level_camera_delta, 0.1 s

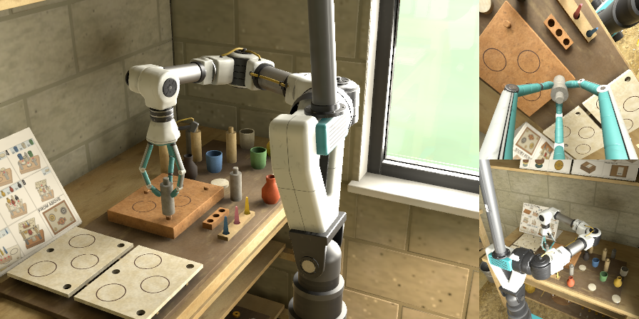R -202 753 1475, 0 100 0, -18 0 -98, 28, tips 0 -20 199, 18 11 199, -18 11 199. Base. Camera 887, -1 41 91, 100 2 0

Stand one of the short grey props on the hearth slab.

R500511501499500501485t500512496i483490494m519490493 B500500500
